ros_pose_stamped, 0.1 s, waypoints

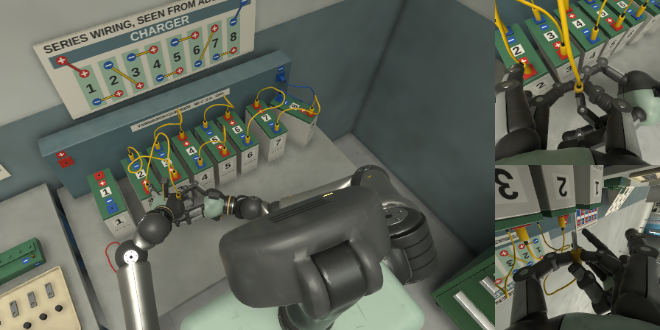R 575 11 945, 63 77 0, -77 63 -1, 9, tips 0 -15 128, 23 78 145, 0 11 130, -23 78 145. L 573 11 962, 61 -45 -65, -59 -81 1, 9, tips 0 17 144, 23 -84 142, 0 -10 145, -23 -83 143. Base. Camera 7 129 1918, 48 -31 -82, -52 -86 2
right_pose: {position: {x: 0.5752, y: 0.0110, z: 0.9449}, orientation: {x: -0.307, y: 0.639, z: 0.299, w: 0.639}}
right_gripper: {position: 0.0088}
right_thumb: {thumb_x: 0.0000, thumb_y: -0.0155, thumb_z: 0.1283}
right_index: {index_x: 0.0230, index_y: 0.0781, index_z: 0.1452}
right_middle: {middle_x: 0.0000, middle_y: 0.0111, middle_z: 0.1305}
right_ring: {ring_x: -0.0230, ring_y: 0.0779, ring_z: 0.1454}
left_pose: {position: {x: 0.5725, y: 0.0114, z: 0.9623}, orientation: {x: 0.862, y: -0.281, z: 0.400, w: 0.133}}
left_gripper: {position: 0.0093}
left_thumb: {thumb_x: 0.0000, thumb_y: 0.0167, thumb_z: 0.1438}
left_index: {index_x: 0.0230, index_y: -0.0844, index_z: 0.1423}
left_middle: {middle_x: 0.0000, middle_y: -0.0103, middle_z: 0.1455}
left_ring: {ring_x: -0.0230, ring_y: -0.0831, ring_z: 0.1431}
base: {forward: 0.0000, left: 0.0000, turn_left: 0.000}

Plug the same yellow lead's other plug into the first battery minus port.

right_pose: {position: {x: 0.5759, y: 0.0106, z: 0.9443}, orientation: {x: -0.307, y: 0.639, z: 0.300, w: 0.639}}
right_gripper: {position: 0.0000}
right_thumb: {thumb_x: 0.0000, thumb_y: -0.0135, thumb_z: 0.1268}
right_index: {index_x: 0.0230, index_y: 0.0789, index_z: 0.1447}
right_middle: {middle_x: 0.0000, middle_y: 0.0066, middle_z: 0.1284}
right_ring: {ring_x: -0.0230, ring_y: 0.0778, ring_z: 0.1454}
left_pose: {position: {x: 0.5723, y: 0.0114, z: 0.9623}, orientation: {x: 0.862, y: -0.280, z: 0.401, w: 0.133}}
left_gripper: {position: 0.0000}
left_thumb: {thumb_x: 0.0000, thumb_y: -0.0034, thumb_z: 0.1344}
left_index: {index_x: 0.0230, index_y: -0.0816, index_z: 0.1437}
left_middle: {middle_x: 0.0000, middle_y: 0.0206, middle_z: 0.1266}
left_ring: {ring_x: -0.0230, ring_y: -0.0824, ring_z: 0.1435}
base: {forward: -0.0002, left: -0.0005, turn_left: -0.001}
